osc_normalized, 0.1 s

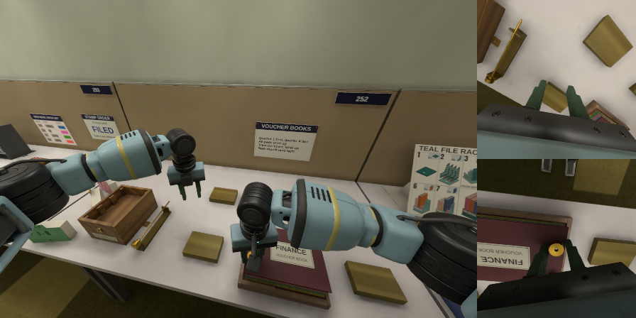R 446 32 870, 0 0 -100, -34 94 0, 34. L 582 272 929, 0 -1 -100, 45 -89 1, 40. Base. Head 12 31. Camera 201 19 1335, 84 18 -52, 21 -98 0

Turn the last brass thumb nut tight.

[0.003, -0.001, 0.000, -0.003, 0.004, 0.335, 0.38, 0.000, 0.000, 0.000, 0.000, 0.000, 0.000, 0.26, 0.000, 0.000, 0.000, 0.000, 0.000]
